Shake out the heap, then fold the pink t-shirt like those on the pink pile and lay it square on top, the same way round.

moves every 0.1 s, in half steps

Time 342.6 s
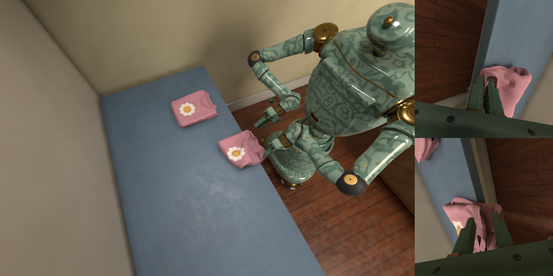C563 R566733386429564470559577525028e565684462 L568737345435571473435429473005e629678294

R488502494491500522500
R484504491491502524500
R478506489491502526500
R476510487493500516500e500500486
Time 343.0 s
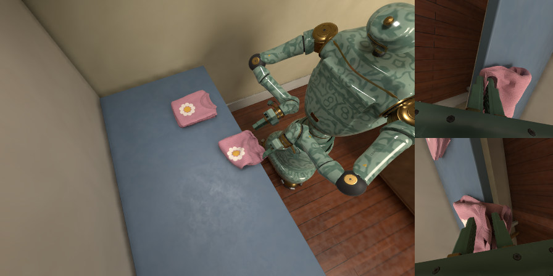C563 R562734385419549468546587519028e567688460 L568737345435571473435429473005e629678294

R474514487e492486486
R470514489e490482488
R470516489500500500500e492486490
R474512491
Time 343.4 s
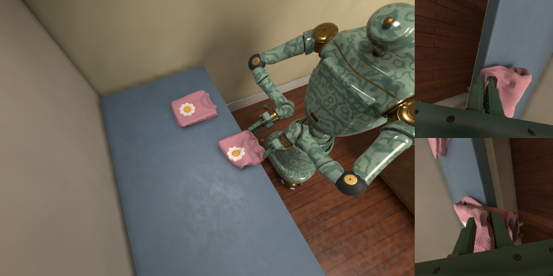C563 R556738382418547467543588518028e565685457 L568737345435571473435429473005e628678294

R480508493
R490504498
hold
hold
hold
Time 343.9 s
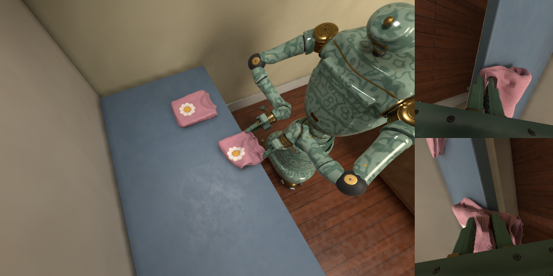C563 R554739381418547467543588518028e565684457 L568737345435571473435429473005e629678294

hold
hold
R500500500500500500486
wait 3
R502498500
hold
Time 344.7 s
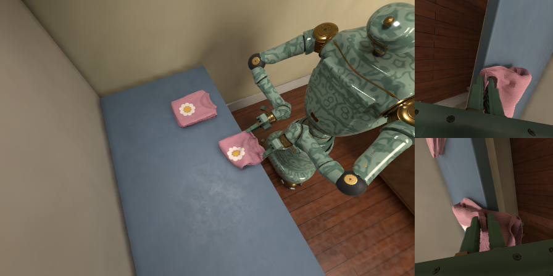C563 R554739381418547467543588518014e565684457 L568737345435571473435429473005e629678294

R502498500500500500493
R500500500500500500493
hold
hold
R502498500
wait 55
R506496502
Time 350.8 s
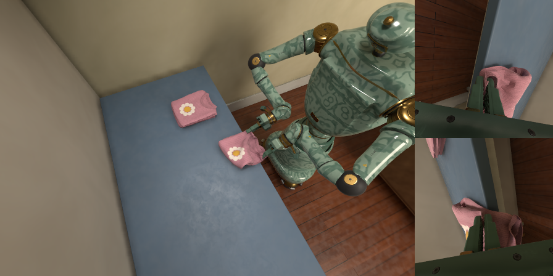C563 R554739381418547467543588518005e565684457 L568737345435571473435429473005e629678294

R512492504
R518492507
R520494509
R520496509
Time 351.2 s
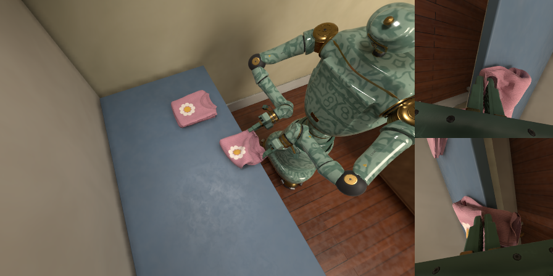C563 R557738382418547467543588518005e565685458 L568737345435571473435429473005e629678294

R520500507
R518508507
R518512507e504508498
R516514507500498500500
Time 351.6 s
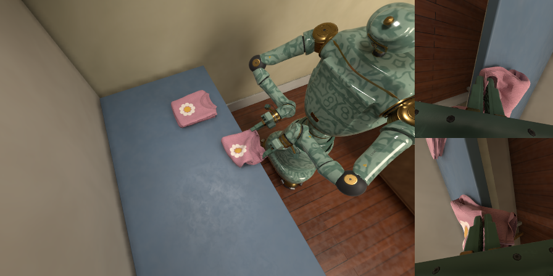C563 R560739384418547467543588518005e567688458 L568737345435571473435429473005e629678294

R512514504
R508510504
R504502502
hold
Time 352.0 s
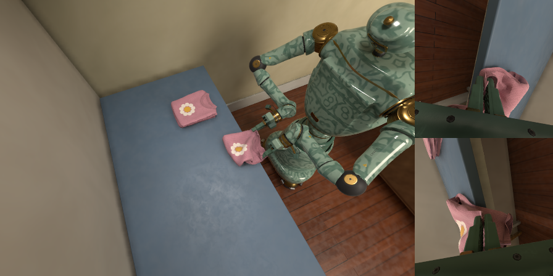C563 R562741384419547466543588518005e567689458 L568737345435571473435429473005e629678294

hold
R496496498 L500498498
R494494498502500496500 L498498498
R490490496502500494500 L496498498
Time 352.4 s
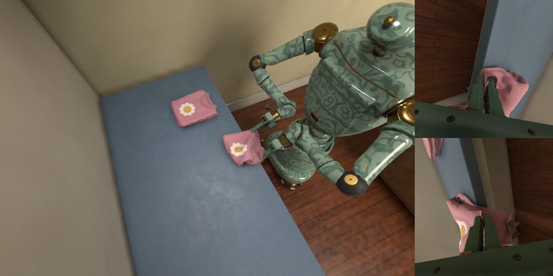C563 R561740384419549466545587519005e567688458 L568737344435571473435429473005e629677294

R486486494502500492500 L494498498
R482484493504500490500 L494498498
R482484493504500488500 L492498496
R482482491504500488500 L492498496
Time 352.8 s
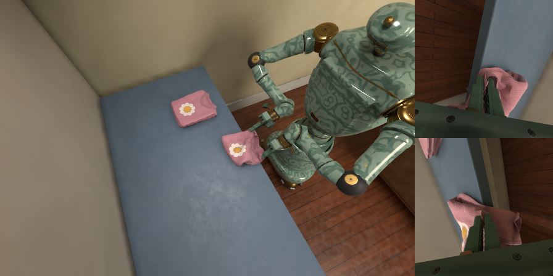C563 R558737382423555468551583521005e564683458 L566737344435571473435429473005e628677294

R482482491504500488500 L492498496
R482482491504500488500 L492498496
R482482491504500486500 L492498498
R480482491506500488500 L492498498
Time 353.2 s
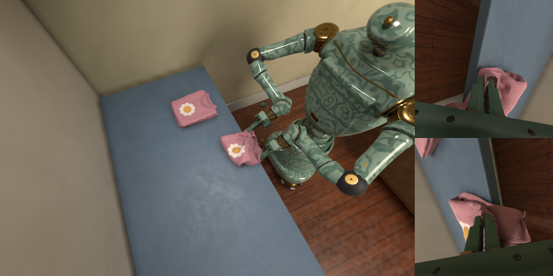C563 R554734380428563470558578524005e562677459 L565737343435571473435429473005e628676294

R480482491504500488500e488466496 L494498496
R484484493504500488500 L494498496
R486484494504502490500 L494498496
R488486496504500492500
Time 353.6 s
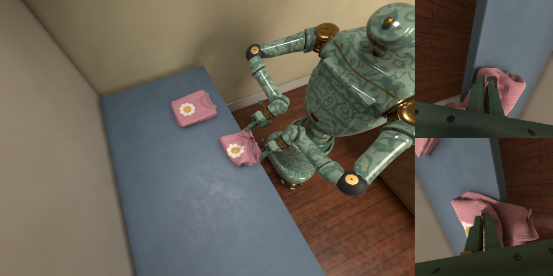C563 R550731379433569472564572526005e560671458 L563737342435571473435429473005e628676294

R492490496502500494500 L498500498500500500517
L498500500
R500498500
hold
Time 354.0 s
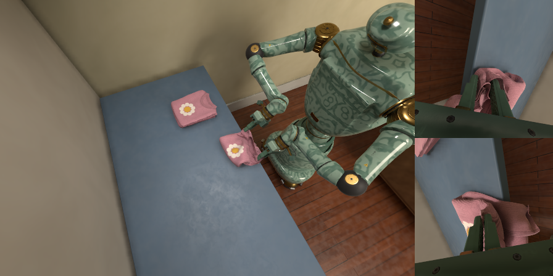C563 R549730378435571473565571527005e559669458 L563737342435571473435429473022e628676294

hold
hold
L504498500
L512490504
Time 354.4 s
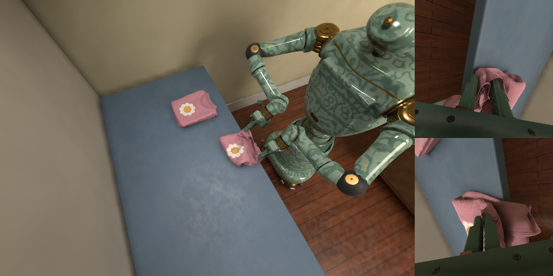C563 R549730378435571473565571527005e559669458 L563737342435571473435429473022e628676294

L522480509e498490498
L532476513
L539476517
L543478519
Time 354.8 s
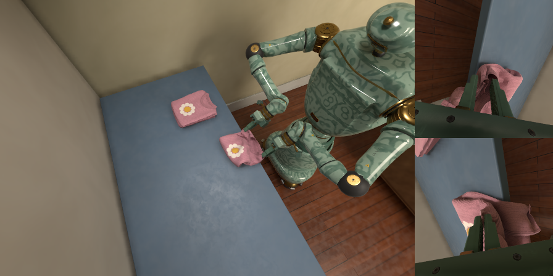C563 R549730378435571473565571527004e559669458 L570732345435571473435429473022e628675293

L541480517500500500509
L538486515
L530492511
L518496507
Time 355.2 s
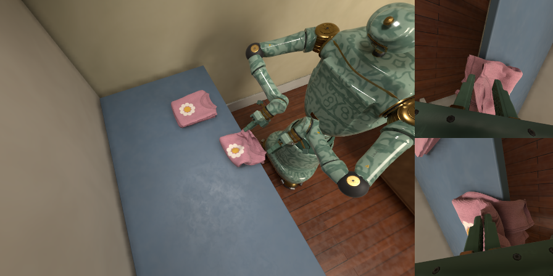C563 R549730378435571473565571527004e559669458 L577729348435571474435430473031e629677293

hold
hold
hold
hold
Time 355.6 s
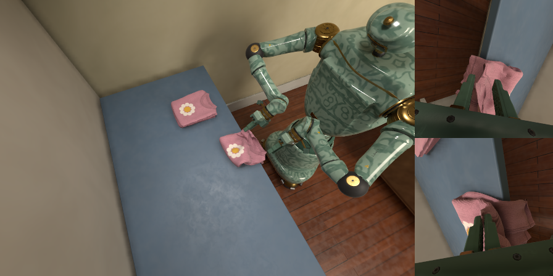C563 R549730378435571473565571527004e559669458 L578730348435571473434430473031e629677293

hold
hold
hold
hold
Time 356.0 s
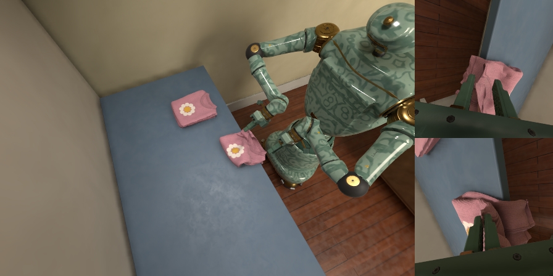C563 R549730378435571473565571527004e559669458 L577729348435571473434430473031e629677293

hold
hold
hold
hold
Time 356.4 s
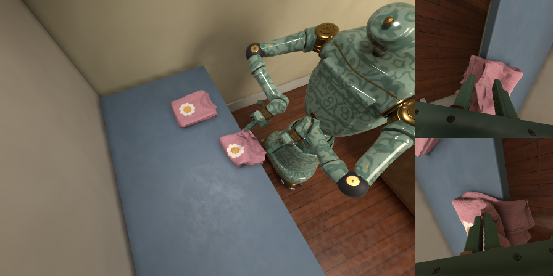C563 R549730378435571473565571527004e559669458 L577729348435571473434430473031e629677293

hold
hold
hold
hold
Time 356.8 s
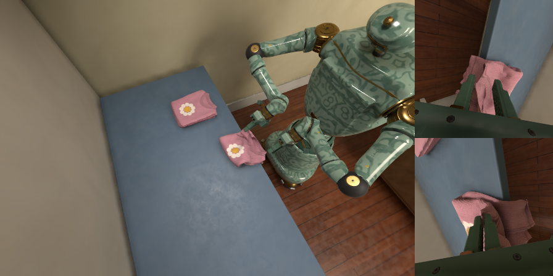C563 R549730378435571473565571527004e559669458 L577729348435571473434430473031e629677293

hold
hold
hold
hold
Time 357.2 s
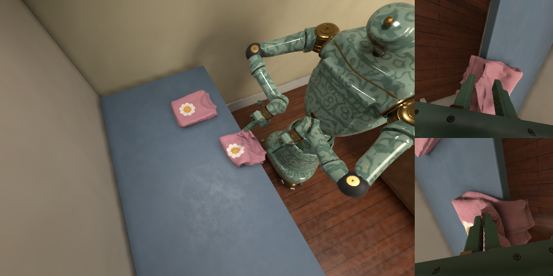C563 R549730378435571473565571527004e559669458 L577729348435571473434430473031e629677293

hold
L500502500498500504497
L498504498496500506500
L496508496496500510500
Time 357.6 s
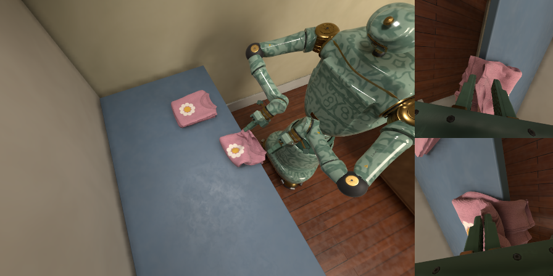C563 R549730378435571473565571527004e559669458 L577730348433569472437427474028e629678293

L494512494494500514500
L492514492493500518500e502514506
L488512490491500518500e500512508
L486512492494500514500e500508506
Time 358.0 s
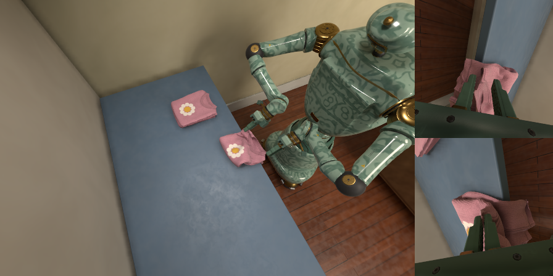C563 R549730378435571473565571527004e559669458 L575733346425559469445419478028e630680294

L486514492496500510500
L484516491498500506500
L480516489
L478516489
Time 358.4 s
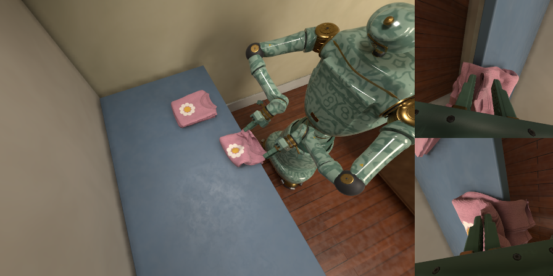C563 R549730378435571473565571527004e560669458 L571736344423556468449417479028e630681295

L478512491
L482510493
L486506496
hold
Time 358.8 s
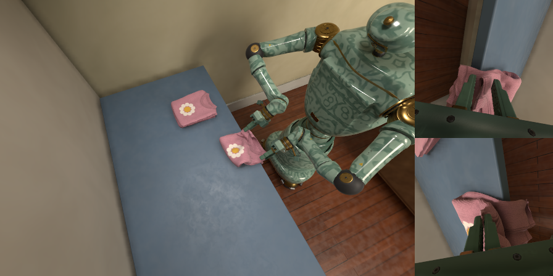C563 R549730378435571473565571527004e560669458 L567739342423556468448417479028e629680296

hold
hold
L500500500500500500486
hold
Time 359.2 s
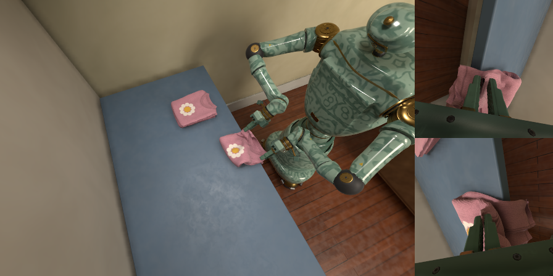C563 R549730378435571473565571527004e560669458 L567739342424556468448417479014e629680296

hold
hold
L502498500500500500493
L502498500500500500493
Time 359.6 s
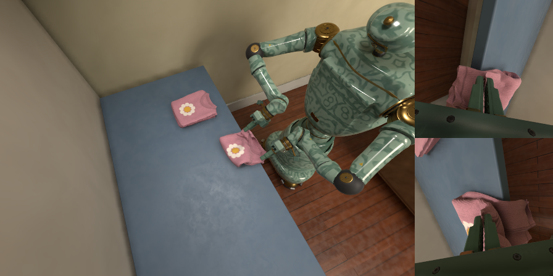C563 R549730378435571473565571527004e560669458 L567739342424556468448417479004e629680296

L502498500500500500495
hold
L500500500
hold
hold
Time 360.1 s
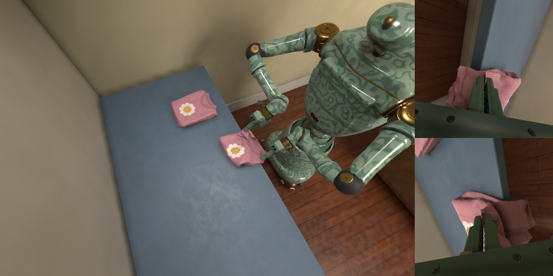C563 R549730378435571473565571527004e560669458 L567739342424556468448417479003e629680296

hold
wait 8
R498498500 L498492500502500498500
R498494500 L494482498502500496500
R494490498 L490472496502500492500e492470492
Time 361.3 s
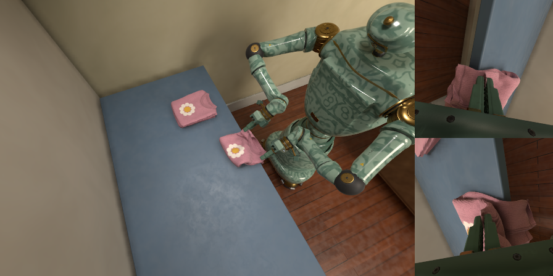C563 R549730378435571473565571527004e559669458 L567737342424557468447418478003e628679295

R492486496 L488466494504500490500e490462490
R490484496 L482458491506498488500e492456488
R488480496 L480456491506498486500
R484476495 L478454491506500486500
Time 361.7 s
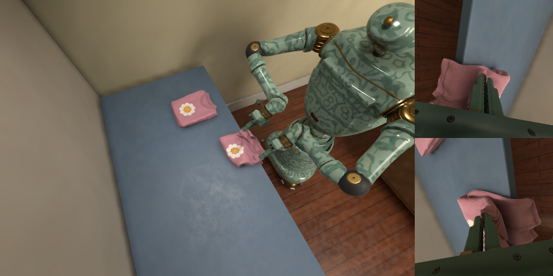C563 R547726377435571473565571527004e559667458 L563729340430564470441424475003e627670293

R482476495 L478454491506500486500
R480474493502500498500 L476454489506500488500
R480470491502500496500 L474456489504500490500
R478466489502500494500 L472458489504500490500
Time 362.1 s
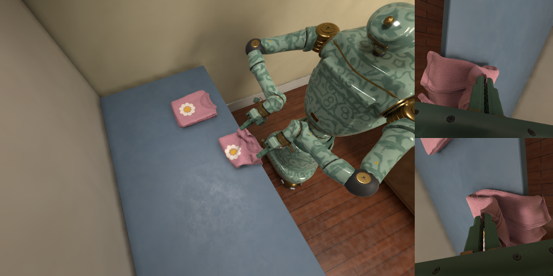C563 R543721376436572474566570528004e558663458 L558720338435571473434430472003e626662291

R474464491502500494500 L472458489502500492500
R472460489502500492500 L470458489502500492500
R470456489502500492500 L470458489502500492500
R468454487502500492500 L468458489504500492500
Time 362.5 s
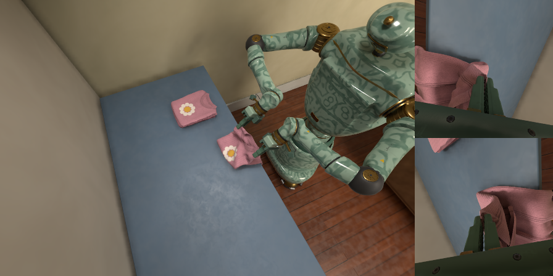C563 R537713374440576475570565529004e558657458 L552712336440576475430435471003e625656291

R466454487504500492500 L468458487504500494500
R466452487504500494500 L468460487504500494500
R466454487502500494500 L468460487502500492500e492468508
R466456487502500494500e500468490 L468460489502500492500
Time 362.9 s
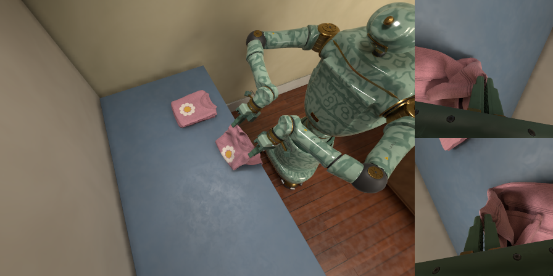C563 R530704371443579477573561530004e557651456 L545704333444579477427439469003e624650292

R466456489502500492500 L468458489502500494500
R468456489502500494500 L468458487502500494500
R468458489502500496500 L468460487502500494500
R468460487502500496500 L466458489502500496500
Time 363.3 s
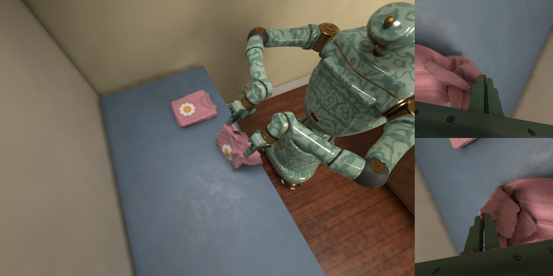C563 R523696368447582478576557532004e557646453 L538695331448582478424443469003e621645295

R466458487500500496500 L468458487502500496500
R468460489500500496500 L468460487502500496500
R468458489502500496500 L468460487502500496500
R466460489502500496500 L466460487502500496500
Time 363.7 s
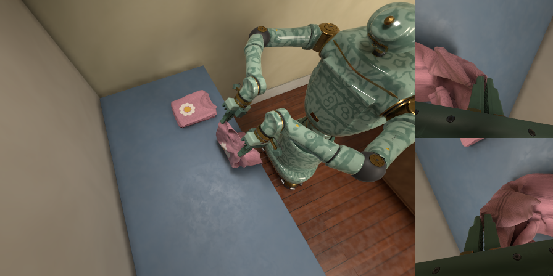C563 R516687366450584479578554532004e558642448 L531687328450584479422446468003e619642298

R466460487502500496500 L466460487502500496500
R470464489502500496500 L470464487502500496500
R474466489 L474466489
R480472491500500498500 L478474491500498498500
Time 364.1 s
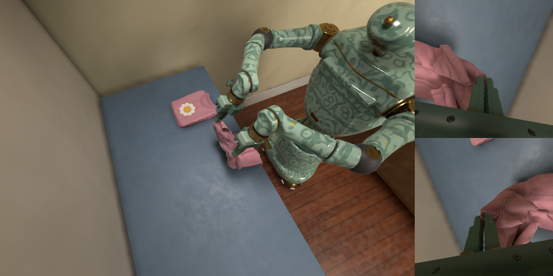C563 R509680363453586481579551533004e559640442 L525680325453586481420449467003e616640304

R484480493500500498500 L484480493500498498500
R492490498
hold
hold
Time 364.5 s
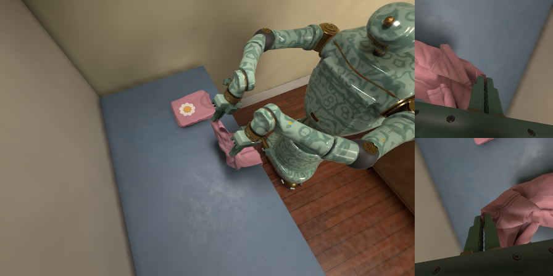C563 R507678362454587481580550533004e560639439 L522677324454586481420450466003e614639306

L502498502
L502498502
R504498502 L504498502 B502500500
R508498502 L508498502 B503500500
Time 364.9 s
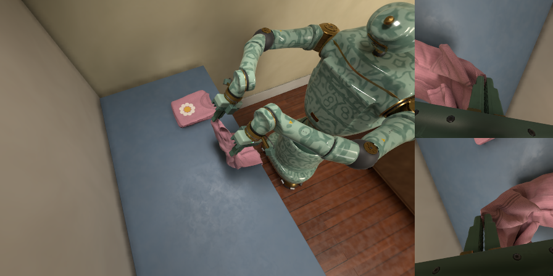C563 R507677362454586481580550533004e560639440 L522677325454586480420450466003e614639306

R508500502 L508500502 B504500500
R510500504 L510500502 B504500500
R512498506 L512498504 B506500500
R514498506 L514498506 B507500500
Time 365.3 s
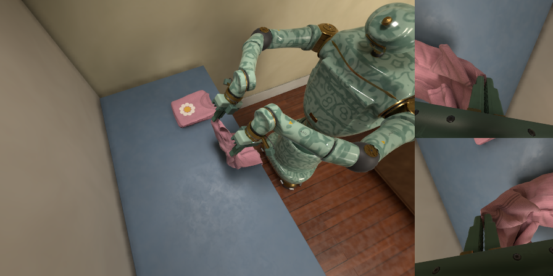C563 R507677362453586481580550533004e558638441 L523677325453586480421450466003e613638304

R514498504 L514498506 B508500500
R518500507 L518498507 B508500500
R520498509 L520498507 B509500500
R520498509 L522498509 B510500500
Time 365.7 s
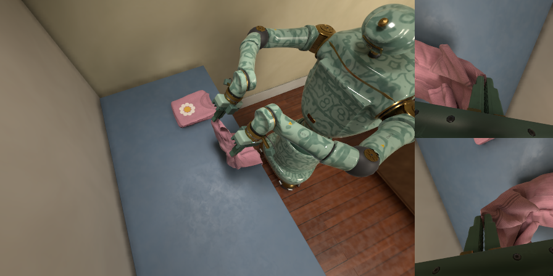C563 R507678362453586481580551533004e554638442 L523677324454586480420450466003e612638300

R522498509 L522498509 B511500500
R522500509 L522500509 B512500500
R526498511 L524498509 B513500500
R528498509 L526498511 B513500500
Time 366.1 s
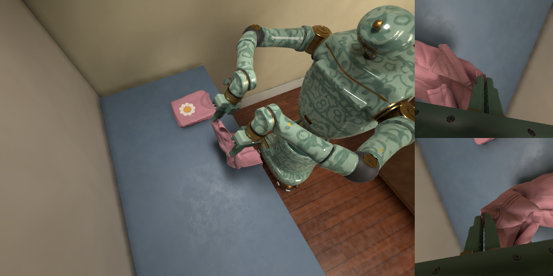C563 R507677362453586481580551533004e549637443 L523677324453586480421450466003e609637296

R528500511 L528500513 B514500500
R528500511 L530500513 B515500500
R530500511 L530500513 B516500500
R530500511 L530498511 B516500500
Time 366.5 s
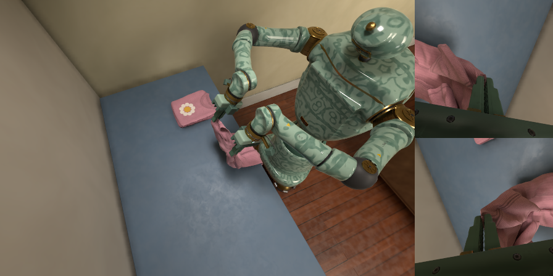C563 R507678362453586481580550533004e543636444 L523677325454586480420450466003e606636291

R532498513 L532498511 B516500500
R534498513 L532498513 B516500500
R534498513 L532498515 B517500500
R534500513 L534498515 B518500500
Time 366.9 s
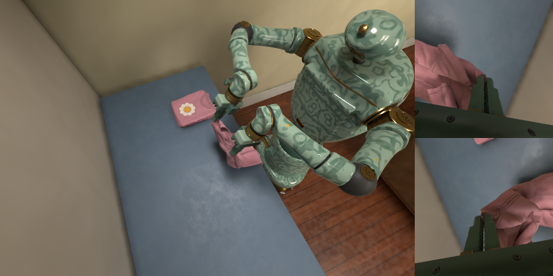C563 R507677362453586481580551533004e537635445 L523677325454586481420450466003e602634286

R534500513 L534500513 B518500501
R534498515 L534500513 B517500501
R536498515 L536498513 B518500500
R536500515 L536498515 B518500500
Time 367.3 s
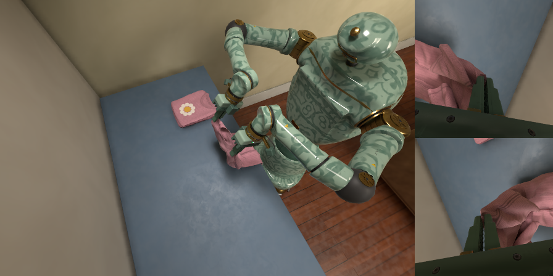C563 R508677362453586480580551533004e531633445 L523677324454586480421450466003e597632281

R534500513 L534500515 B518500500
R534500513 L534500515 B518500500
R536498513 L536498515 B518500500
R534498513 L534498513 B518500500
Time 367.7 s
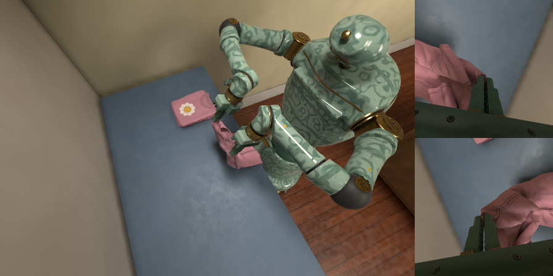C563 R507678362453586480580551533004e524631445 L523677325454586480420450466003e592630277

R534498513 L534498513 B518500500
R534498513 L534498513 B518500500
R534500513 L534500513 B517500500
R532500513 L532498513 B517500500
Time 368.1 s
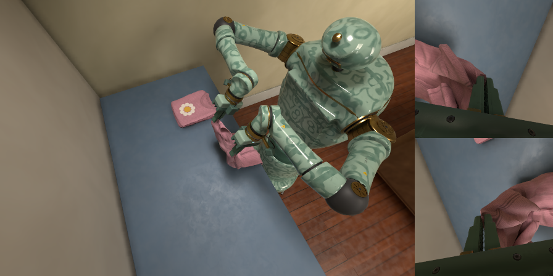C563 R507678362453586481580550533004e518628444 L523677324454587480420450466003e587628274

R532500513 L532498515 B517500500
R532500513 L530500513 B516500500
R530500513 L530500513 B515500500
R530498511 L530498511 B515500500
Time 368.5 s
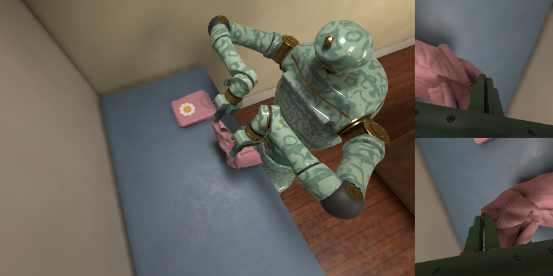C563 R507678362453586481580550533004e513626442 L523677325454587480420450466003e582625271

R528498511 L528498511 B514500500
R526500511 L526500511 B514500500
R524498511 L526498511 B513500500
R524498509 L524498511 B512500500
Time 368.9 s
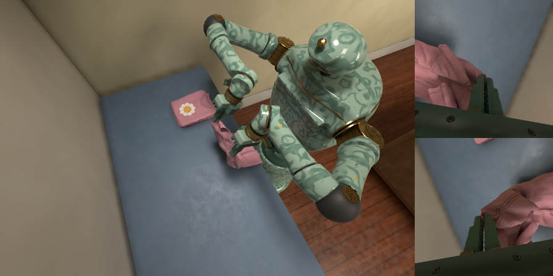C563 R507677362453586481580550533004e508624441 L523677324454587480420450466003e578623269

R524500509 L522500509 B511500500
R522500509 L522498509 B511500500
R520498507 L520498509 B510500500
R518498507 L516498509 B509500500
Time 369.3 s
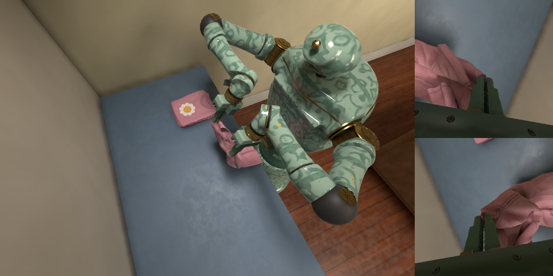C563 R507678362454586481580550533004e505622439 L523677324454587480420450466003e574621268

R516500507 L516500507 B508500500
R514500506 L516500507 B507500501
R512500504 L512500504 B506500500
R512498504 L510498504 B505500500
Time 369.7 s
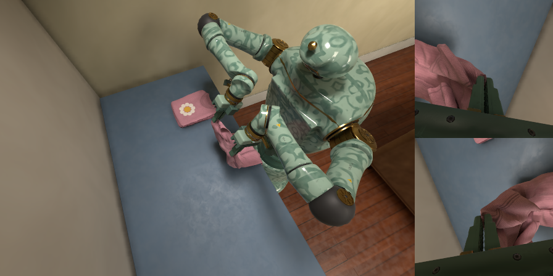C563 R507678362454586481580550533004e502621438 L523677324454587480420450466003e572619267

R510498504 L508498504 B504500500
L508498502 B503500500
R504498500 L506500502 B502500500
hold
